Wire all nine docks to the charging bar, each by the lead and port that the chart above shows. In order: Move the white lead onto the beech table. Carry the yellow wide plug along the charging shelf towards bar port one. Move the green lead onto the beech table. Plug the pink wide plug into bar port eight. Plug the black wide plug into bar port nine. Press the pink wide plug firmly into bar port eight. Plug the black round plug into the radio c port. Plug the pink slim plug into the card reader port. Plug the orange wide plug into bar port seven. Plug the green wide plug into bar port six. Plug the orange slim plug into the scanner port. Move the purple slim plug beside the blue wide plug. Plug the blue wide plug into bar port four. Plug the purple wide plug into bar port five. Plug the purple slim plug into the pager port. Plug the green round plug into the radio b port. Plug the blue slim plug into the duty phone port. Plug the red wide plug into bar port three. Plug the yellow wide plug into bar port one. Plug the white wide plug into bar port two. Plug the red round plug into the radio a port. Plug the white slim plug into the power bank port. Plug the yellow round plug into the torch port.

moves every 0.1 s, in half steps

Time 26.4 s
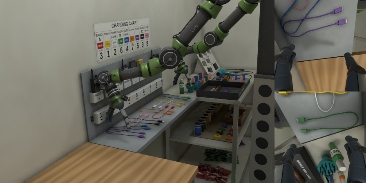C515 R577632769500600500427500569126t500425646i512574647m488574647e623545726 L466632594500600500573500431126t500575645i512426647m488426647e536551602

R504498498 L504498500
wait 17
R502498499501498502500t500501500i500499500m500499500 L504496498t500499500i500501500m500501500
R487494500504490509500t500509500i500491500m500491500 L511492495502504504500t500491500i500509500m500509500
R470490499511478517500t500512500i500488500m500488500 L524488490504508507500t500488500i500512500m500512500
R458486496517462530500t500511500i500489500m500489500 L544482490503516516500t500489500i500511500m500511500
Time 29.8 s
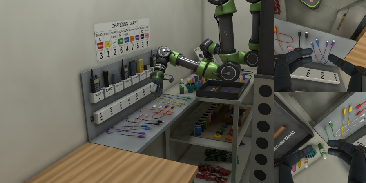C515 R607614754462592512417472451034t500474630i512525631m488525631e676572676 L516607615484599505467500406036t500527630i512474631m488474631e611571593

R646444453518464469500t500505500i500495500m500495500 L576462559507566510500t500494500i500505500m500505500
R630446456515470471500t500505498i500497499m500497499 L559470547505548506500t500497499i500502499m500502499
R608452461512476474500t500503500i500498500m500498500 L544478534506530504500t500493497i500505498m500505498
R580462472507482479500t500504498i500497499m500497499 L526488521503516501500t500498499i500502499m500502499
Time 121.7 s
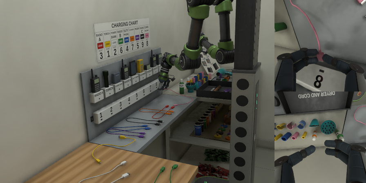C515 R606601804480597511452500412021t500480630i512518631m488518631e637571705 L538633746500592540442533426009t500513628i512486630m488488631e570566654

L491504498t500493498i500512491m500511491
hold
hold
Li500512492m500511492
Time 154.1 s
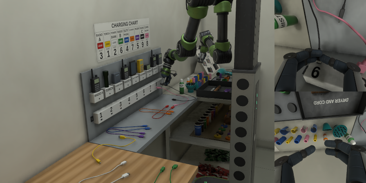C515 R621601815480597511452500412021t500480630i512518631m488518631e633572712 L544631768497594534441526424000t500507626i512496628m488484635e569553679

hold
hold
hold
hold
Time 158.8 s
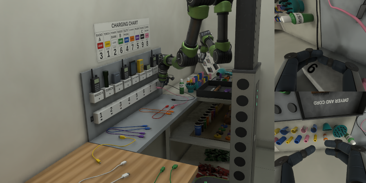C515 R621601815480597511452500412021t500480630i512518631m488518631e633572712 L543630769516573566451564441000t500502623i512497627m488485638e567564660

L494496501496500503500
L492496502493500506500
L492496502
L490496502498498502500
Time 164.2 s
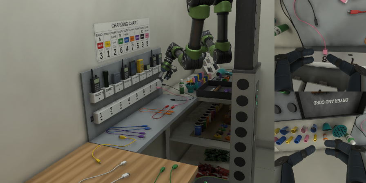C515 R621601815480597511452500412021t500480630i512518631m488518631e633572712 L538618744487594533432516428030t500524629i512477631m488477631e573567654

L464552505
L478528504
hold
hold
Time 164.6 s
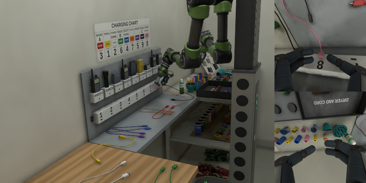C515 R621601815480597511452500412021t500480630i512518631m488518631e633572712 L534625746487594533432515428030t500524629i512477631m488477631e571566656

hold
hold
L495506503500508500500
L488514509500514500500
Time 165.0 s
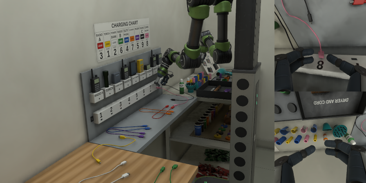C515 R621601815480597511452500412021t500480630i512518631m488518631e633572712 L533625746487594533431515430030t500524629i512477631m488477631e571566656

L482524512500514500500
L484530513
L488528513
L492522510
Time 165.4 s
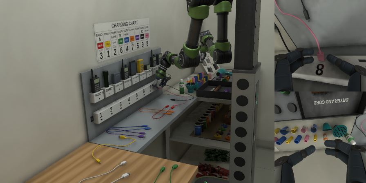C515 R621601815480597511452500412021t500480630i512518631m488518631e633572712 L530630749489594533427515433030t500524629i512477631m488477631e570565658

hold
hold
hold
hold
Lt500495500i500505500m500506499
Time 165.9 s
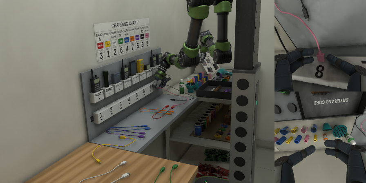C515 R621601815480597511452500412021t500480630i512518631m488518631e633572712 L530631749489594533427515433029t500524629i512477631m488477631e569564659

hold
Lt500495500i500505500
Lt500495500i500505500m500505500
Lt500495500i500505500m500505500
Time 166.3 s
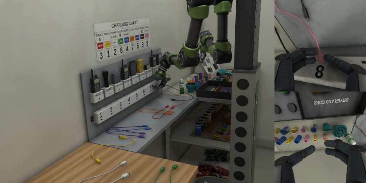C515 R621601815480597511452500412021t500480630i512518631m488518631e633572712 L530632749489594533427515433016t500517629i512483631m488484630e569564659

Lt500495500i500505500m500505500
Lt500495500i500505500m500505500
Lt500499500i500501500m500501500
Lt500492495i500506497m500506497
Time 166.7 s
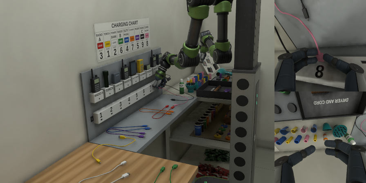C515 R621601815480597511452500412021t500480630i512518631m488518631e633572712 L530631749489594533427515433012t500515630i512486631m488487631e569564659

Lt500485489i500512493m500512493
Lt500480485i500516491m500516491
Lt500482487
hold
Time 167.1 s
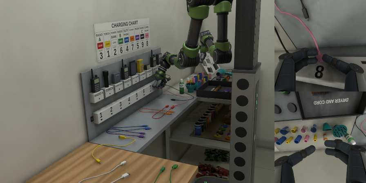C515 R621601815480597511452500412021t500480630i512518631m488518631e633572712 L530632749489594533427515433008t500513628i512487630m488487630e569564659

hold
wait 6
L502498500500492500500
L500498502500486500500
L497498505500486500500
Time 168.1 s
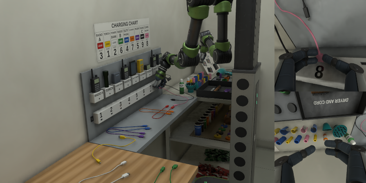C515 R621601815480597511452500412021t500480630i512518631m488518631e633572712 L530632750488594533431516430008t500513628i512488630m488487630e569564660

L491498506
L485498507
L482498510
L482498510
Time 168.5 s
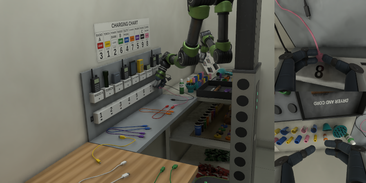C515 R622601815480597511452500412021t500480630i512518631m488518631e633572712 L530632750487594532432515428008t500512627i512487630m488487630e569563662

hold
hold
L493498504i500514492m500515492
L500498500t500489493i500510494m500510494
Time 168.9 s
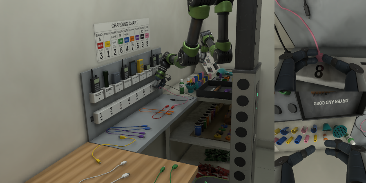C515 R622601815480597511452500412021t500480630i512518631m488518631e633572712 L530632750487594533432515428008t500512627i512487630m488487630e569563662

L500498500t500499499i500501498m500501498
L500498500t500506502i500495500m500495500
L500496498500500502500t500507502i500494500m500494501
L502494498501500504500t500507502i500494501m500494501
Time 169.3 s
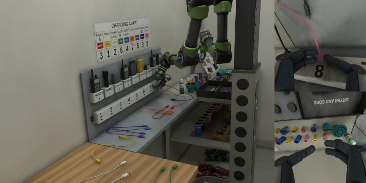C515 R621601816480597511452500412021t500480630i512518631m488518631e633572712 L529631750486593533432515428018t500518629i512483630m488483630e569563661

L507492492503500505500i500495501m500497501
L510488488506500509500t500501500i500498500m500499500
L513478483509500512500i500501500
L518470480510500516500t500499500
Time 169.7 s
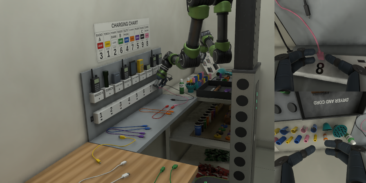C515 R621601816480597511452500412021t500480630i512518631m488518631e633572712 L530630749482592535431514429023t500520629i512480631m488481631e571565658

L522468477510500520500
L524472477510500520500
L517480484
hold
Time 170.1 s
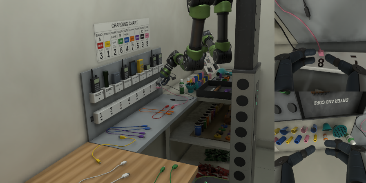C515 R621601815480597511452500412021t500480630i512518631m488518631e633572712 L534624746472587541430511429021t500520630i512482631m488481630e574568651

L503496495502500502500
hold
hold
R489488478496500503500 L512490477
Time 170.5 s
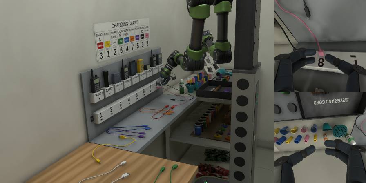C515 R621601815480597511452500412021t500480630i512518631m488518631e633572712 L534624746472587541430511429021t500520630i512482631m488481630e575568650

R477476456493500506500 L521480453
R456468425489498506500 L519470414498496498500
R442468400487496507500 L508464384495494497500
R428478378485496505500 L493464358491492496500
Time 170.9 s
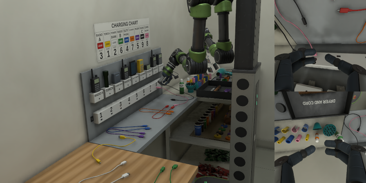C515 R615597806477597506452494412021t500480630i512518631m488518631e634572707 L537620734472587540431511428021t500520630i512482631m488481630e576571639

R417492368483496506500 L480466345489490496500
R412512363486496501500 L470468337489490494500
R411528365490494500500 L466470336487488495500
R413548369493494497500 L462472336487488495500
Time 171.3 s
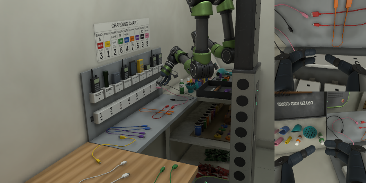C515 R598599780477597497455487412021t500480630i512518631m488518631e644569697 L531614704473591532436508423021t500520630i512482631m488481630e579573619

R416562372497494496500 L460474337487486495500
R418578380501494496500 L458474337486486493500
R418590388505494497500 L456476338486486493500
R419602396510494498500 L452476340486488493500
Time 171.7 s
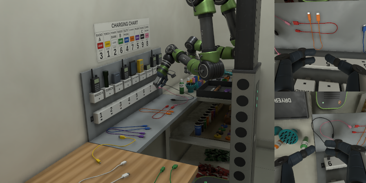C515 R584612760480598498457490410021t500480630i512518631m488518631e660566699 L524610676475594523443505418021t500520630i512482631m488481630e587570604

R419612407512492500500 L450476339486488493500
R421622416513492501500 L450476339486488493500
R424626430511492502500 L450478341489486494500
R432620449509494502500 L456482356489488494500
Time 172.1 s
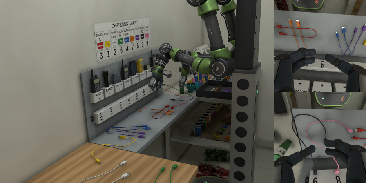C515 R571632747480598505461497408021t500480630i512518631m488518631e661568713 L516606649479597516448503414021t500520630i512482631m488481630e601568602

R440604468507496503500 L460484378491490496500
R454582485 L470488406
R467558497502498502500 L478492433
R482534502 L488496460496498501500
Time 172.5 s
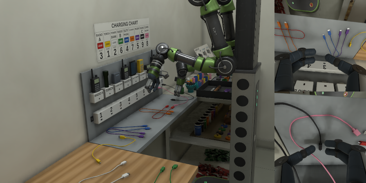C515 R563645744479598507462499407021t500480630i512518631m488518631e652570717 L511604634481597512451501413021t500520630i512482631m488481630e608567609

hold
L499498494
hold
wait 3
R500500502 L500500502
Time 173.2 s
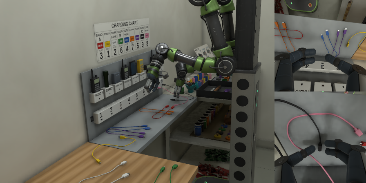C515 R562647744479598507463499407021t500480630i512518631m488518631e651571717 L511604632480597511452500412021t500520630i512482631m488481630e608567610

hold
hold
R500500500
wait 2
R494506501500498500500
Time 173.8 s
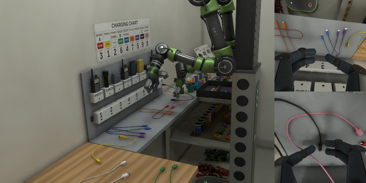C515 R562647744479598507463499407021t500480630i512518631m488518631e650571717 L510604632480597511452500412021t500520630i512482631m488481630e608567610

R488512502
R484518503
R485520505500498500500
R481526508
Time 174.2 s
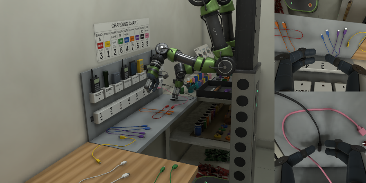C515 R560650745479598507464499407021t500480630i512518631m488518631e648571717 L510604632480597511452500412021t500520630i512482631m488481630e608567610

R478528511
R484530510
R491524506
R498516500
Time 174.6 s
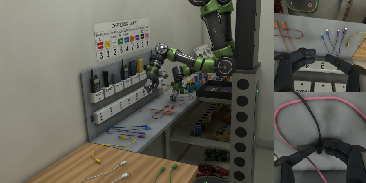C515 R557655747479598507464499407021t500480630i512518631m488518631e643572717 L510604632480597511452500412021t500520630i512482631m488481630e608567610

hold
Ri500501501 L502500500
hold
hold
Rt500505500i500496501m500494500
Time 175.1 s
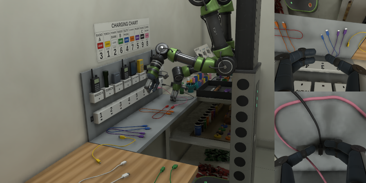C515 R556655747479598507464499407021t500480629i512518630m488518631e643572717 L511604632480597511452500412021t500520630i512482631m488481630e608567610

hold
hold
Rt500504501i500496501m500494500
Rt500504501i500496501m500494500
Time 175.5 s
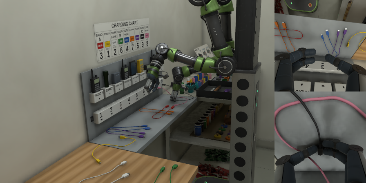C515 R556655746479598507464499407010t500485629i512513630m488512631e643572717 L510604632480597511452500412021t500520630i512482631m488481630e608567610

Rt500504501i500496501
Rt500499500i500496501m500500499
Rt500504498i500498499m500495497
Rt500511493i500493496m500489494
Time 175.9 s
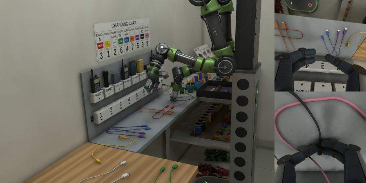C515 R556655746479598507464499407007t500486629i512510630m488511631e643572717 L511604632480597511452500412021t500520630i512482631m488481630e608567610

Rt500518488i500488493m500484491
Rt500518487i500487493m500484490
hold
hold
